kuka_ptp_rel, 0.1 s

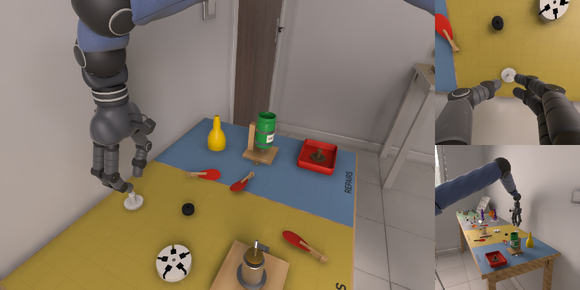R joints 118 1 -126 74 -64 36 74, 887 92 83, 1 0 -100, 3 100 0, 23, tips 0 -24 177, 15 23 178, -15 22 178. Torso joints 506. Base. Camera 536 401 436, 34 -77 -54, -91 -41 1

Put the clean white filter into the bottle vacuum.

PTP_REL {A1 -0.40, A2 0.08, A3 -0.01, A4 0.10, A5 0.18, A6 -0.43, A7 0.10}
GRIP(23.2)
